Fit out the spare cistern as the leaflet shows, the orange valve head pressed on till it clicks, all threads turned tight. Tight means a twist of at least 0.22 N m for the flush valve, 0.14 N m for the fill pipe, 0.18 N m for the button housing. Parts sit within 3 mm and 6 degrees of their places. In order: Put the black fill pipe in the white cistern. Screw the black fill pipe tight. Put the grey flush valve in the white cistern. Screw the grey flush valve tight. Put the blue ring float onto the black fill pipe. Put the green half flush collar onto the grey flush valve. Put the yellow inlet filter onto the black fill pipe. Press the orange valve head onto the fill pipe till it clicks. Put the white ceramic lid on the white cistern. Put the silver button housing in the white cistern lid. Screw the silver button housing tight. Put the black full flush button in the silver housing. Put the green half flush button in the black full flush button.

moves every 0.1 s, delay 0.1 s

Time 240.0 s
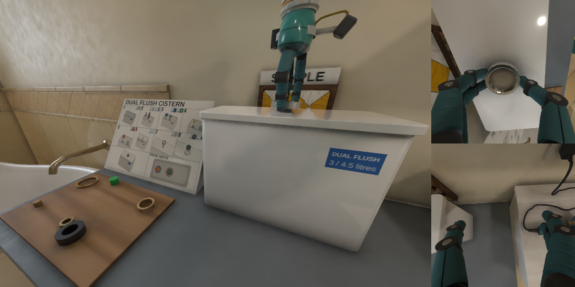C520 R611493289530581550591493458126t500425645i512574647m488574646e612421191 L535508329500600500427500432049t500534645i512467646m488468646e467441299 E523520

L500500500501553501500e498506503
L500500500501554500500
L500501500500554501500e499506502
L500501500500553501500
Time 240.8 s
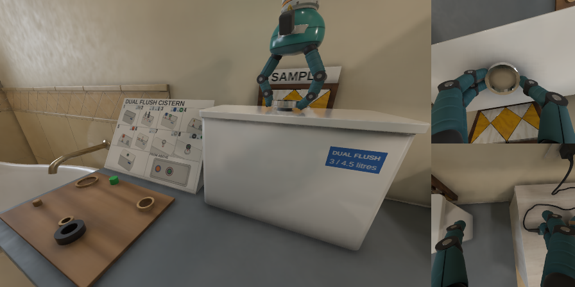C520 R611492289530581550591493458126t500425645i512574647m488574646e612422191 L535507329500600500436500577049t500534645i512467646m488468646e466446302 E523520

L500500500501554500500
L499501500501553500500
L499501500501553501500e500504501
L500501500501554501500
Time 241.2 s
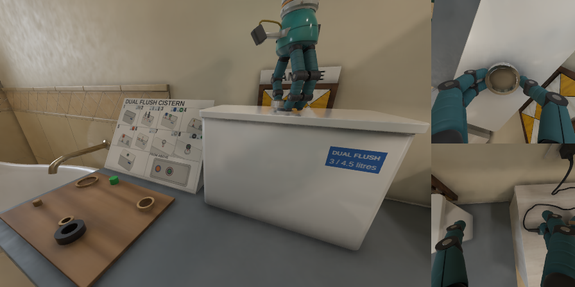C520 R611492289530581550591493458126t500425645i512574647m488574646e612421191 L535507329500600499512501599049t500534645i512467646m488468646e466449303 E523520

L500501500501554501500
L499500500501551500500e499503501
L499500500501540500500
L499501500501527500500t500485497i500511498m500511498
